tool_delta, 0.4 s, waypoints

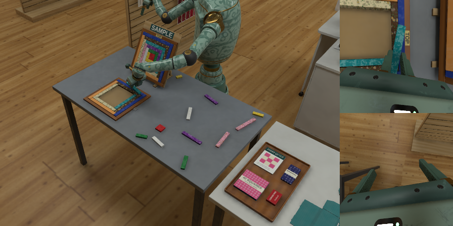R -204 1158 2556, -34 93 16, 36 -3 93, 110. L -225 1237 1627, -26 88 39, 81 -2 59, 20. Base. Camera 1313, 0 67 74, 100 0 0

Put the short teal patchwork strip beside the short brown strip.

R500500500500500500500 L542467541515500479491 B500500500
